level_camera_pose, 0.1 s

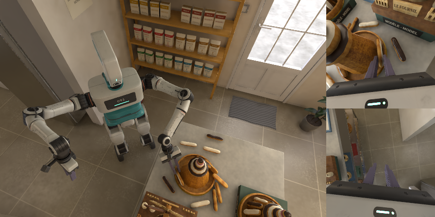R -480 962 262, -15 97 -21, -80 0 60, 32. L 79 1210 356, 31 83 -46, -91 13 -38, 21. Base. Camera 1276, -1 82 58, 100 1 0
R380740315485597479420500560032 L520803339531583454409513462021 B500500500

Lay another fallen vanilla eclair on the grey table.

L517799340531583454409513462017
